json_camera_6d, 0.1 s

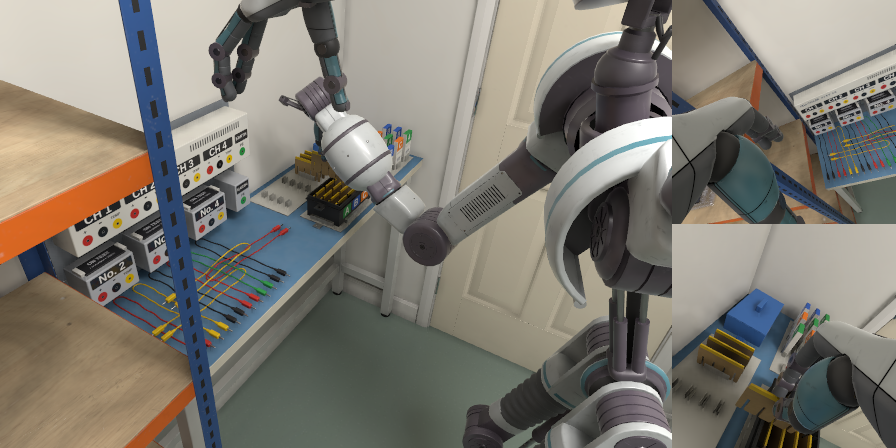R -27 -205 1470, -10 77 63, 52 -50 69, 0, tips 21 50 153, 31 67 154, 6 68 154. L -64 -169 637, -4 81 58, 96 19 -20, 119, tips 21 14 152, 30 -130 154, 6 -130 154. Base. Camera 1651, 4 -81 -58
{"right": {"position": [-0.027, -0.205, 1.470], "rotation": [-0.848, -0.394, 0.354, 0.521, -0.498, 0.694], "gripper": 0.000, "thumb": [0.021, 0.050, 0.153], "index": [0.031, 0.067, 0.154], "middle": [0.006, 0.068, 0.154]}, "left": {"position": [-0.064, -0.169, 0.637], "rotation": [0.277, -0.547, 0.790, 0.960, 0.191, -0.204], "gripper": 0.119, "thumb": [0.021, 0.014, 0.152], "index": [0.030, -0.130, 0.154], "middle": [0.006, -0.130, 0.154]}, "base": [0.000, 0.000, 0.000]}

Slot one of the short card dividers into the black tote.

{"right": {"position": [-0.024, -0.170, 1.428], "rotation": [-0.848, -0.389, 0.360, 0.522, -0.499, 0.692], "gripper": 0.000, "thumb": [0.023, 0.068, 0.145], "index": [0.030, 0.054, 0.149], "middle": [0.006, 0.061, 0.151]}, "left": {"position": [-0.064, -0.169, 0.637], "rotation": [0.277, -0.548, 0.789, 0.960, 0.192, -0.204], "gripper": 0.119, "thumb": [0.021, 0.013, 0.152], "index": [0.030, -0.130, 0.154], "middle": [0.006, -0.130, 0.154]}, "base": [0.000, 0.000, 0.000]}
